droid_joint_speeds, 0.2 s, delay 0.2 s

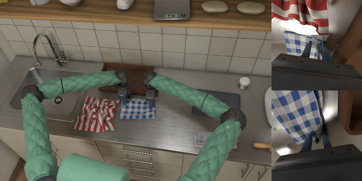R joints 85 31 -91 96 93 -91 -26, 776 -49 26, -16 0 -99, 99 1 -16, 32. L joints 93 36 -102 98 -82 84 -29, 773 121 26, -16 0 -99, 99 1 -16, 32. Torso joints 675. Base. Camera -120 -258 1351, 58 20 -79, 20 -98 -10

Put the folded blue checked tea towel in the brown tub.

[0.14, 0.01, 0.10, 0.02, 0.13, -0.16, 0.03, 0.71, 0.19, 0.00, 0.03, 0.01, 0.17, 0.13, 0.00, 0.70, -0.013, 0.000, 0.000, 0.00]
